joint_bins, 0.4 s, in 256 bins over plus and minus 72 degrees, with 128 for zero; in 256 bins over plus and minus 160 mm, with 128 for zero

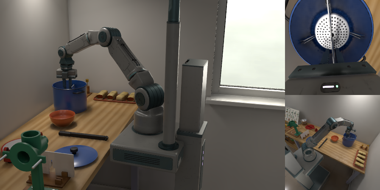R joints 30 45 13 71 -10 64 -120, 640 -242 989, 1 0 -100, -97 -24 -1, 20. Torso joints 537. Base. Camera -390 1454 1590, 30 -90 -31, -95 -32 1

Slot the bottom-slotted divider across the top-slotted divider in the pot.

125 114 132 136 128 135 125 47 128 128 128 128
